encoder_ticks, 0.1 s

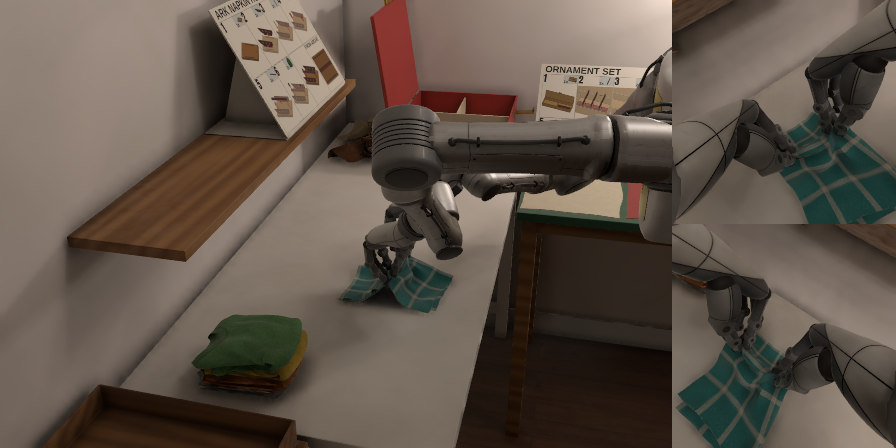R joints 32 29 -49 114 20 -74 55, 600 -44 77, -1 19 -98, 97 26 4, 0, tips 17 43 136, 27 57 137, 5 58 136, -11 52 131. L joints 88 41 -124 115 14 -52 137, 601 46 77, 3 -19 -98, -100 5 -4, 0, tips 17 -40 135, 25 -54 136, 9 -57 135, -11 -52 131. Torso joints 744. Base. Camera 125 1362 888, 37 -82 -45, -92 -39 -4
2412,2380,1487,3343,2274,1204,2679,0,17,43,136,27,57,137,5,58,136,-11,52,131,3054,2518,640,3355,2211,1461,3610,0,17,-40,135,25,-54,136,9,-57,135,-11,-52,131,744,0,0,2048

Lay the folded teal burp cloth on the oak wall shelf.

2431,2385,1498,3364,2292,1174,2682,0,24,89,110,18,30,123,5,44,128,-11,51,131,3086,2532,638,3381,2235,1462,3603,0,22,-82,111,18,-29,123,5,-43,128,-11,-52,131,745,0,0,2048
